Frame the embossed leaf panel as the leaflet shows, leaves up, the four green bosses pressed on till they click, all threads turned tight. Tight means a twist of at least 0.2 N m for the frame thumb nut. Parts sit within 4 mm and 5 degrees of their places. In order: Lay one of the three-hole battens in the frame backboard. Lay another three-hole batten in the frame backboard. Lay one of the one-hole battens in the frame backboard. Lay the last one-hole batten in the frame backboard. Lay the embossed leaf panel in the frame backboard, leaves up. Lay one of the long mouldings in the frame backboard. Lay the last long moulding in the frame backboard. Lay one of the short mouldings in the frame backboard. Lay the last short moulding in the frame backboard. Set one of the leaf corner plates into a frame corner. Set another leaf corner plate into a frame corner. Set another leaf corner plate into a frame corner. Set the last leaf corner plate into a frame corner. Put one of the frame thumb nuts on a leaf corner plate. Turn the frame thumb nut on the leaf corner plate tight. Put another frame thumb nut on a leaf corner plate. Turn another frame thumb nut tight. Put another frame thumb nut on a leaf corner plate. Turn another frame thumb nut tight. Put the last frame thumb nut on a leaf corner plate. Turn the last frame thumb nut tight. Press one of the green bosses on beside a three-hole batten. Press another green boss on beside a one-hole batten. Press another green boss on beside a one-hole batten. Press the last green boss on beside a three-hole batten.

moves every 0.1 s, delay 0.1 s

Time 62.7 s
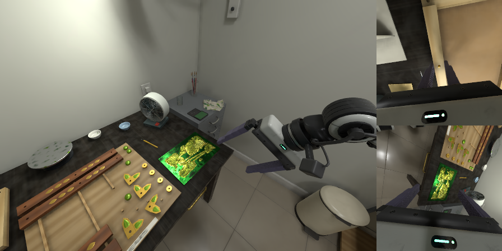C540 R538588316454582532429444542128e629532249 L311640235501600501428500569033e367533205

L500505500499500501500
L500504500
hold
hold
L500495500
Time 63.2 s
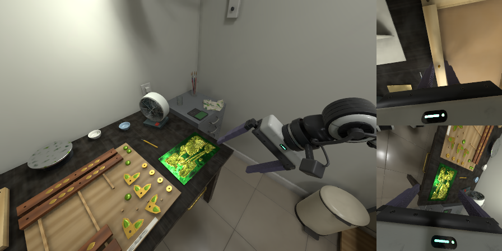C540 R538588316454582532429444542128e629531249 L311641235500600500428500569033e367532205

L500488500
L500482500
L500479500501500500500
L500478500501500499500
L498480500
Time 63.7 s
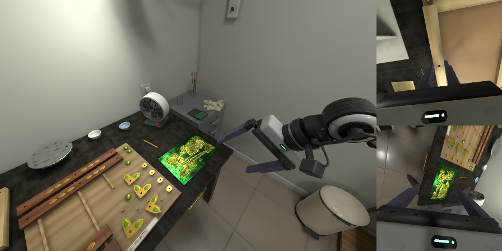C540 R538588316454582532429444542128e629531249 L311633235500600501428499569033e369528202

L489489500
L479498499
L473502499
L472502498
L474501498
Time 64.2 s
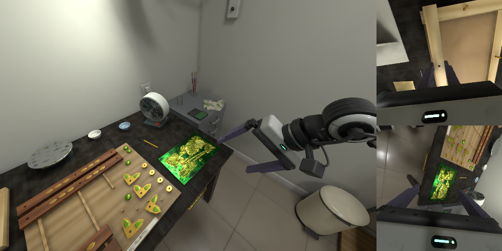C540 R538588316454582532429444542128e629531249 L302629234502600502428500569033e365534210

L478500499
L487500499
hold
hold
hold
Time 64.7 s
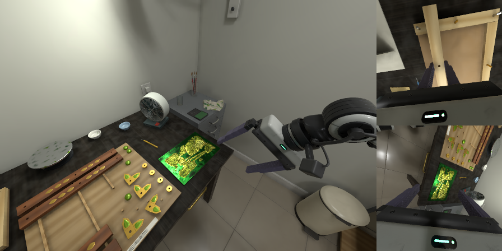C540 R538588316454582532429444542128e629531249 L295629234501600501428500569033e363539216

hold
L511500501
L523500501e506480476
L532499501e510474472
L535500502
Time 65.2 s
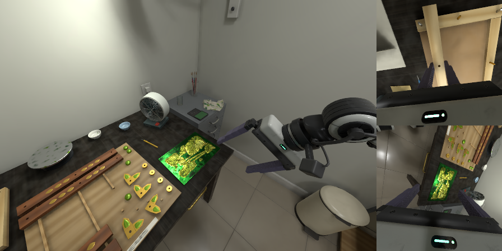C540 R538588316454582532429444542128e629531249 L301630234501600501428500569033e366531208

L528504502
L517509502
L507510501
L502508500
L501506500
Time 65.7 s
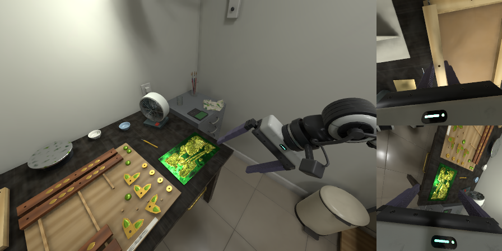C540 R538588316454582532429444542128e629532249 L312633234501600501428500569033e368528203

L500506500
L500507500
L500507500
L499508500499500501500
L500509500498500502500
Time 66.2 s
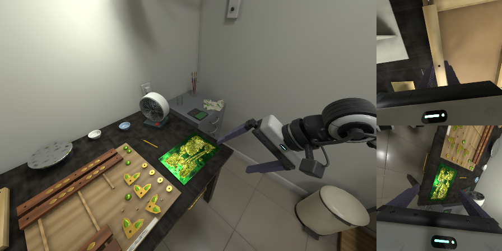C540 R538588316454582532429444542128e629532249 L312637235501600501428500569033e368530204

L500507500
L500505500
hold
L500501500
L500503500501500499500
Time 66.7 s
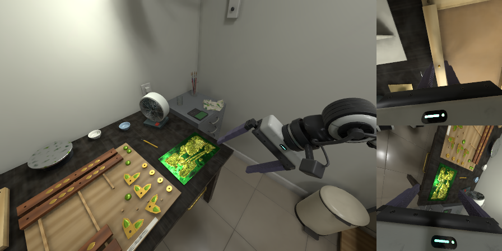C540 R538588316454582532429444542128e629532249 L312640235499600500428500569033e367531205

L500505501502500498500
hold
hold
hold
L500504500
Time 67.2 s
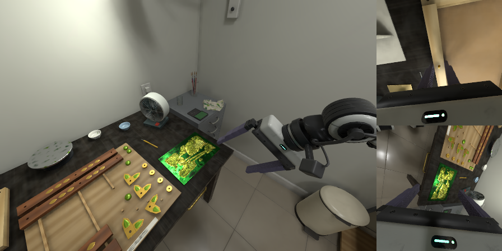C540 R538588316454582532429444542128e629532249 L311641235501600501428500569033e367533205

L500508500501500500510
L500506500501500499508
L500506500500500499500
hold
hold
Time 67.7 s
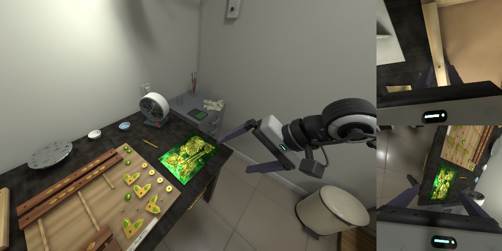C540 R538588316454583532429444542128e629532249 L312644235501600501428500569043e367534206

hold
hold
hold
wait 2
R498508512497507499468 L500486499
R497516524493515498500 L502472501500500500540
